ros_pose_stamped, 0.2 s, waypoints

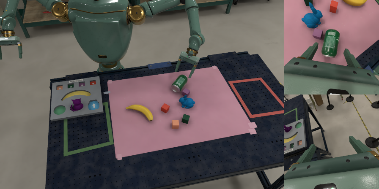R 363 -505 181, 73 12 -68, 15 -99 -2, 110. L 329 547 95, 53 -29 -79, -49 -87 -1, 84. Base. Camera 1405 399 1170, -63 -6 -77, -9 100 -1
right_pose: {position: {x: 0.3630, y: -0.5051, z: 0.1805}, orientation: {x: -0.913, y: -0.064, z: -0.401, w: 0.037}}
right_gripper: {position: 0.1100}
left_pose: {position: {x: 0.3287, y: 0.5467, z: 0.0946}, orientation: {x: 0.916, y: -0.240, z: 0.312, w: 0.079}}
left_gripper: {position: 0.0844}
base: {forward: 0.0000, left: 0.0000, turn_left: 0.000}

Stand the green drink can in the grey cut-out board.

right_pose: {position: {x: 0.3631, y: -0.5052, z: 0.1805}, orientation: {x: -0.914, y: -0.064, z: -0.398, w: 0.040}}
left_pose: {position: {x: 0.3294, y: 0.5462, z: 0.0908}, orientation: {x: 0.916, y: -0.240, z: 0.312, w: 0.079}}
base: {forward: -0.0003, left: 0.0000, turn_left: 0.000}
